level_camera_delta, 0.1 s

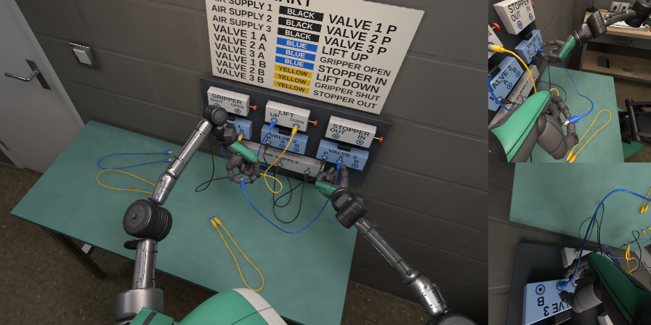R 288 871 611, 34 1 94, -56 81 19, 23, tips 15 29 124, 24 67 125, 6 66 125, -10 42 63, -21 39 57. L -12 845 545, -17 81 -57, -94 -30 -15, 2, tips 19 -34 106, 19 -57 108, 6 -45 64, -10 -43 57, -22 -42 52. Base. Camera 1104, -1 80 59, 100 1 0

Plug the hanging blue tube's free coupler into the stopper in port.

R493501482500500500506t500497500i500502500m500503500r500500501l501500502 L539522501500500500498t500495498i501506497m500500500r500500500l500500500 B500500500
